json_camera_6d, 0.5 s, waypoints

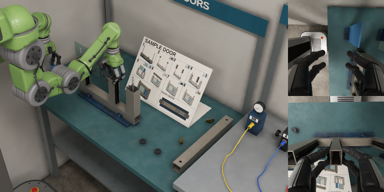R -142 -82 1904, -2 77 64, -75 -43 50, 25, tips 18 -20 146, 18 21 146, -18 20 146, -18 -21 145. L -459 -135 1960, -1 77 64, 67 -47 57, 55, tips 18 35 147, 18 -35 146, -18 -36 146, -18 35 146. Base. Camera 2121, 1 -77 -64
{"right": {"position": [-0.142, -0.082, 1.904], "rotation": [-0.664, 0.466, -0.585, -0.747, -0.433, 0.504], "gripper": 0.025, "thumb": [0.018, -0.020, 0.146], "index": [0.018, 0.021, 0.146], "middle": [-0.018, 0.020, 0.146], "ring": [-0.018, -0.021, 0.145]}, "left": {"position": [-0.459, -0.135, 1.960], "rotation": [-0.739, -0.435, 0.515, 0.674, -0.468, 0.572], "gripper": 0.055, "thumb": [0.018, 0.035, 0.147], "index": [0.018, -0.035, 0.146], "middle": [-0.018, -0.036, 0.146], "ring": [-0.018, 0.035, 0.146]}, "base": [0.000, 0.000, 0.000]}

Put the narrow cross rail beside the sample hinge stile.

{"right": {"position": [-0.141, -0.095, 1.893], "rotation": [-0.664, 0.465, -0.585, -0.747, -0.433, 0.504], "gripper": 0.034, "thumb": [0.018, -0.026, 0.146], "index": [0.018, 0.027, 0.146], "middle": [-0.018, 0.026, 0.146], "ring": [-0.018, -0.027, 0.146]}, "left": {"position": [-0.407, -0.194, 2.022], "rotation": [-0.740, -0.434, 0.514, 0.673, -0.478, 0.565], "gripper": 0.021, "thumb": [0.018, 0.020, 0.146], "index": [0.018, -0.018, 0.145], "middle": [-0.018, -0.018, 0.145], "ring": [-0.018, 0.019, 0.145]}, "base": [0.000, 0.000, 0.000]}
